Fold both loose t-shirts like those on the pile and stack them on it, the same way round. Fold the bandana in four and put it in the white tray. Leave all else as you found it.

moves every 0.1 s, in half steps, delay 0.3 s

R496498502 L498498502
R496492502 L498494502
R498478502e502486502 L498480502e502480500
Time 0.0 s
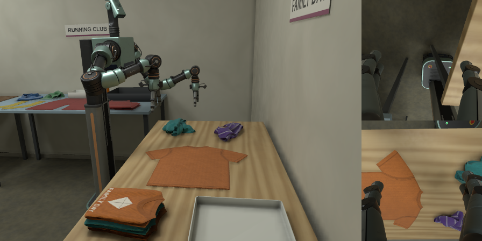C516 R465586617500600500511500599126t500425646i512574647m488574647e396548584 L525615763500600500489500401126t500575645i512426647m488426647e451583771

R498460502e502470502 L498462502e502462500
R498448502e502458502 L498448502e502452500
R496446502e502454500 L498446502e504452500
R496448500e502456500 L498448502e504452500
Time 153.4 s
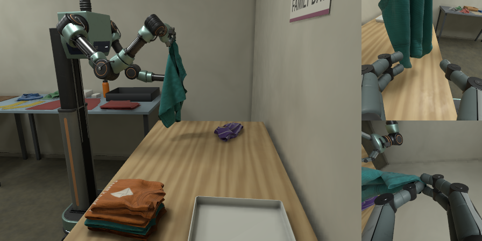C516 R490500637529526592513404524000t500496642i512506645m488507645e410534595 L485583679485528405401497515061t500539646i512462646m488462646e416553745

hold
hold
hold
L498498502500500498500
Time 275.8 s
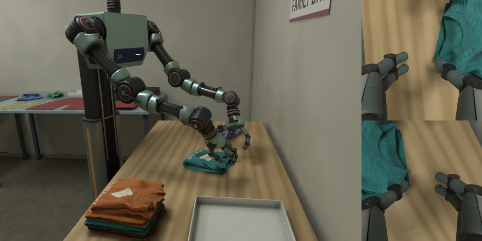C516 R544623521546585525576476439045t500468645i512530647m488531647e448549539 L563622556504585448408524532045t500532646i512469647m488469647e497551629

R474478503514524518500 L484480520510476523500
R467482505514526520500t500495500i500505500m500505500 L481482524508476523500t500505500i500495500m500495500
R465484504516526520500 L479484524508474523500
R463486504516524520500t500495500i500506500m500506500 L477488528510476523500t500506500i500494500m500494500
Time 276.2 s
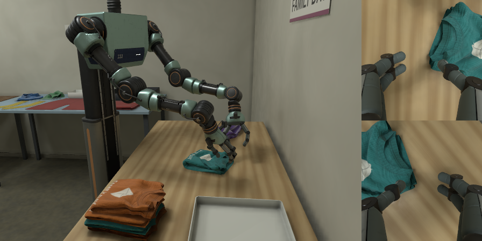C516 R542618521539588526567493426054t500464645i512535647m488535647e448549539 L562618558499589454402507516054t500536646i512465647m488465647e497550629

R465488504514522518500t500496500m500504500 L477490526508478521500
R475492503509514511500 L484494518505486513500
L491496507502494504500
R498496502500500502500
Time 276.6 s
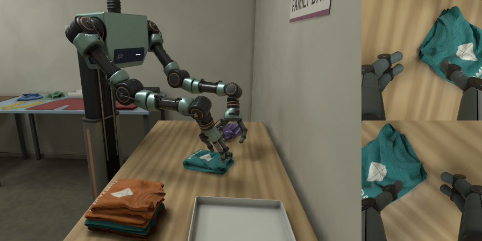C516 R535615522531590529552510415064t500459645i512540647m488540647e445552540 L558615563492590458400490498064t500541646i512460647m488460647e496552631

hold
hold
hold
L498498502
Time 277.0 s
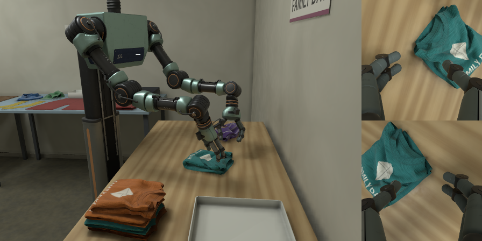C516 R532615522528591531545516412069t500456645i512543647m488542647e444553540 L556615566490591459402485491070t500544646i512457647m488457647e495553632

R496498504500506502500t500503500i500498500m500498500 L494498501502494502500t500497500i500502500m500502500
R495500512501518506500t500506500i500495500m500495500 L488500499505482507500t500493500i500505500m500505500
R492502517503528508500t500503500i500498500m500498500 L482502498507474509500t500497500i500502500m500502500
R492504517505530511500t500510499i500492499m500492499 L482504498507470509500t500489499i500509499m500509499
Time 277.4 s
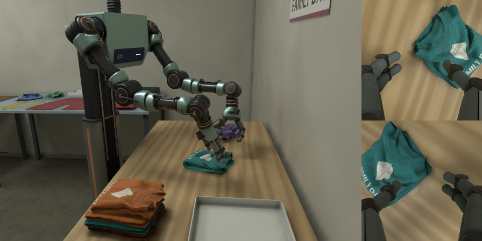C516 R532615522528591531545516412069t500456645i512543646m488542647e444552540 L556615566489591460402485491070t500544646i512457647m488457647e495553632

R492506517505532511500t500502500i500498500m500498500 L482504498507468509500t500498500i500502500m500502500
R494506515503530510500t500507500i500495500m500495500 L484506496507470509500t500493499i500505499m500505499
R494508515503530512500t500499500i500499500m500499500 L484508498507470509500t500502500i500500501m500500501
R495506513503530512500t500499500i500499500 L484506498507470509500
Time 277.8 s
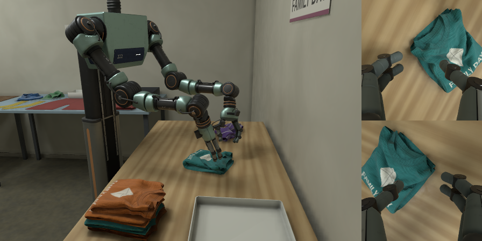C516 R531616525527592528527520406058t500463645i512538646m488537646e443554543 L553616565491592462406479472057t500536645i512463646m488463646e492554631

R495508513503532512500t500499500i500498500m500499500 L486508499507470509500t500501500i500501500m500501500
R495508512503530510500 L486510499507470509500i500502500
R495510512505530511500t500502500m500498500 L486510499507470509500t500498500m500502499
R495512510505530511500t500509498i500494499m500493499 L488510499507470511500t500491499i500507499m500507499
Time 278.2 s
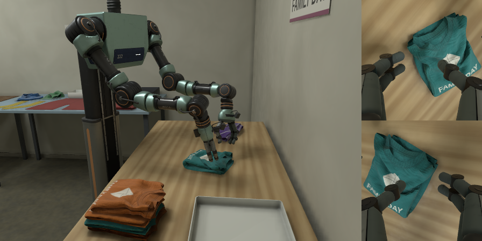C516 R530618528525594524503524403055t500464645i512536646m488535646e443555546 L550618564493593465417475451055t500536645i512464647m488464647e489556630

R495512510503530510500t500501500i500499500m500499500 L490510499507470511500t500499500i500501500m500501500
R497510508503530510500t500509498i500493499m500493499 L492510497507470509500t500492499i500507499m500507500
R497512508503530512500t500501501i500498501m500498501 L494512499509470509500t500499501i500503501m500502501
R497512506503530512500t500505500i500496500m500496500 L494512499507470509500t500495500i500504500m500504500
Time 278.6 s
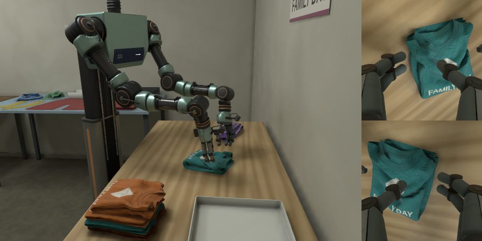C516 R530620530523595521480526406047t500468645i512532646m488532646e443555549 L548620564493595469431473433047t500532645i512468646m488468646e487556628

R498512504503524508500t500512498i500491499m500490499 L496512500505476507500t500488497i500510498m500509498
R498512502t500498501i500500501m500500501 L496514500t500501500i500499500m500501500
R498514502t500496501m500502500 L498514500t500504501i500498501m500498501
R498518502i500504501m500505501 L498516500500500500500i500495501
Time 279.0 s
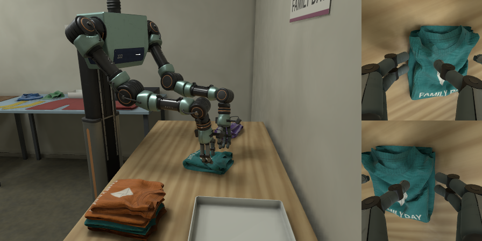C516 R529623531519596519458525413039t500472645i512529646m488528646e445554550 L547623563493596472449473418040t500528645i512472647m488471646e487555627

R498518502 L498518500t500503501i500498500m500498500
R498520502 L498520500
R500520502 L498522502
R498522502 L498522502
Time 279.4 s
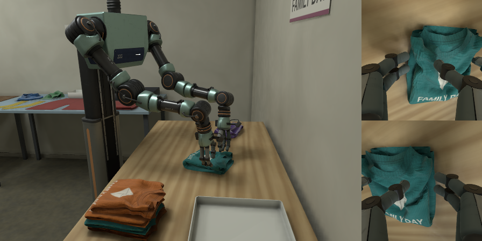C516 R529627531519596519455525414040t500471645i512528647m488528647e446554549 L547627563493596473452473416041t500529645i512472647m488471647e488554626

R498522502 L498522502
R500526502 L498524500
R500520502t500502500i500498500m500498500 L496520500t500498500i500501500m500501500
R500508502t500506499i500495499m500495499 L496508500498500500500t500493498i500505499m500505499
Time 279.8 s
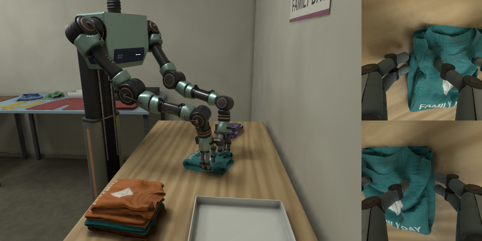C516 R529632531519596519455525414041t500470645i512529647m488529647e447553548 L547632563493596473452473417041t500529645i512471646m488472646e490553626

R498500504502500498500t500503499i500497499m500497499 L496500500t500485496i500511498m500511498
R497496506t500511497i500491498m500491498 L496498500498500502500t500478492i500517495m500517495
R498498504502500498500t500519494i500485496m500485496 L496496498498500502500t500479492i500517495m500516495
R500498504502500498500t500520493i500484495m500484495 L498498500498500502500t500488497i500511498m500511498
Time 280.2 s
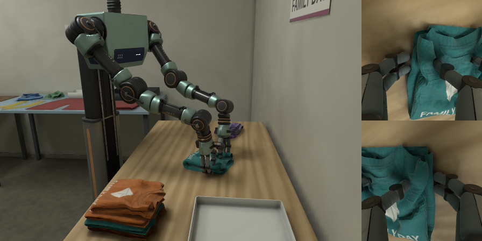C516 R530636531519596519455526414036t500473645i512526646m488526646e448551546 L547636563493596472452472417035t500526645i512474646m488474646e492551625

R500498502504500498500t500517494i500486496m500486496 L496500500498500502500t500498502i500503501m500503501
R498498502t500509498i500493499m500493499 Lt500502503i500499502m500499502
R498498502502500498500t500505499i500497500m500497500 L496498502496500500500t500502502i500498502
R498498502502500498500t500498502i500503502m500503502 L496498500496502502500t500505502i500495502m500496502
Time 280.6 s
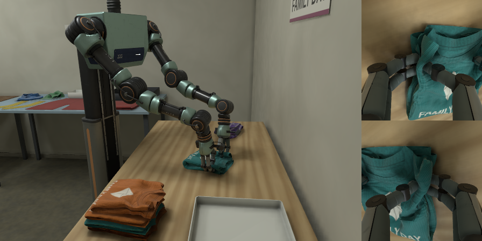C516 R530636533520596521456528415008t500488641i512513643m488513643e448551546 L547636562492595471452470417004t500509640i512489643m488488643e493551625

R498498502504500496500t500492503i500507503m500507503 L496498500496502502500t500507502i500494502m500494502
R498498504t500490504i500508503m500508503 L498496498496500502500t500508502i500494502m500494502
R498498504504500498500i500505502m500505502 L496498500496500502500t500504501i500497501m500497501
R499496506504498496500t500497502 L496498500496500502500t500502501m500499501
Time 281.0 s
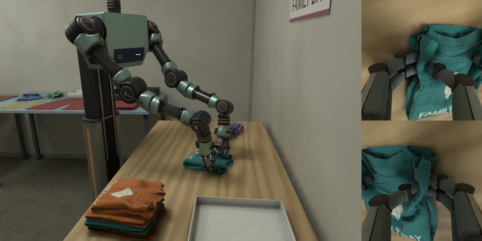C516 R530636533521595523456530415007t500488642i512512644m488512644e448551545 L546636561491595469452468418011t500514644i512486645m488486645e493551625

R500496504504498496500t500502500i500499500m500499500 L494498499496500504500t500498500i500502500m500501500
R500498504506500497500t500509497i500494498m500493498 L494498499496500504500t500491497i500507498m500507498
R500498504506500497500t500517493i500487496m500487496 L496498500494500503500t500482493i500514495m500513495
R500498504506500497500t500520491i500484494m500483494 L496498498494500503500t500478490i500517493m500517493
